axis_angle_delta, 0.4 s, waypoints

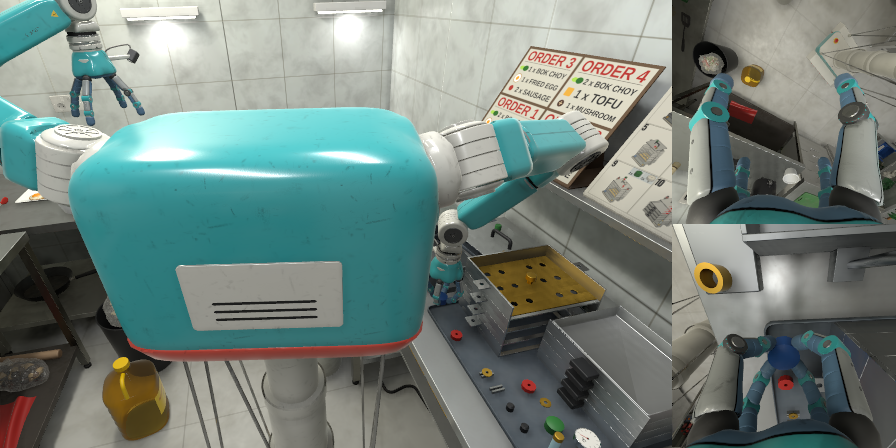R 277 -365 61, 0 0 -100, -57 -82 0, 27, tips 0 -20 122, 20 0 122, 0 20 122, -20 0 122. L 396 416 536, 0 0 -100, 0 -100 0, 126, tips 0 73 123, 73 0 123, 0 -73 123, -73 0 123. Base. Camera -473 -88 746, 86 0 -52, -2 -100 -2

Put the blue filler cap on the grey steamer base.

right position: 7.2 3.9 3.4; rotation: -0.02 -0.01 -1.00 23.0; gripper: 1.2; thumb: 0.0 1.3 -0.7; index: -2.1 0.0 -1.1; middle: 0.0 -2.1 -1.1; ring: 2.1 0.0 -1.1
left position: 0.0 0.0 0.0
base: 0.0 0.0 0.0
